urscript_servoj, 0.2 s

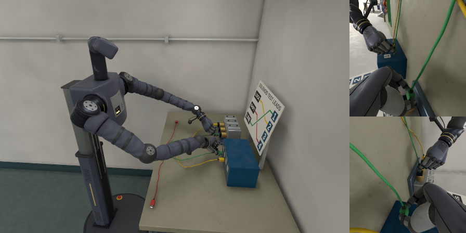R joints 53 3 -64 53 60 -28 -75, 690 96 57, 72 6 -69, -9 100 0, 5, tips 18 33 124, 16 61 125, 7 45 63, -10 43 56, -22 42 51. L joints 43 48 -57 68 117 -29 -127, 675 312 54, 77 5 -63, -6 100 1, 5, tips 16 -32 124, 15 -61 125, 7 -45 63, -10 -43 56, -22 -42 51. Torso joints 788. Base. Camera 593 -986 856, -14 88 -46, 99 16 0
servoj([0.9279, 0.0462, -1.1230, 0.9261, 1.0428, -0.4950, -1.3109]) # right
rq_move(241) # right
set_thumb([0.018, 0.033, 0.124]) # right
set_index([0.016, 0.061, 0.125]) # right
set_middle([0.007, 0.045, 0.063]) # right
set_ring([-0.010, 0.043, 0.056]) # right
set_little([-0.022, 0.042, 0.051]) # right
servoj([0.7550, 0.8445, -0.9905, 1.1828, 2.0371, -0.5107, -2.2181]) # left
rq_move(241) # left
set_thumb([0.016, -0.032, 0.124]) # left
set_index([0.015, -0.061, 0.125]) # left
set_middle([0.007, -0.045, 0.063]) # left
set_ring([-0.010, -0.043, 0.056]) # left
set_little([-0.022, -0.042, 0.051]) # left
set_torso([0.788])
set_base([0.000, 0.000, 0.0000])

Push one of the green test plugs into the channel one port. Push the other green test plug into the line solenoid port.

servoj([0.9592, 0.0247, -1.1281, 0.8549, 1.1479, -0.5123, -1.4436]) # right
rq_move(255) # right
set_thumb([0.019, 0.061, 0.111]) # right
set_index([0.021, 0.033, 0.112]) # right
set_little([-0.021, 0.041, 0.051]) # right
servoj([0.7782, 0.8140, -0.9786, 1.1185, 2.0400, -0.5702, -2.2771]) # left
rq_move(255) # left
set_thumb([0.018, -0.061, 0.112]) # left
set_index([0.021, -0.033, 0.112]) # left
set_ring([-0.011, -0.042, 0.056]) # left
set_base([0.000, 0.000, -0.0003])
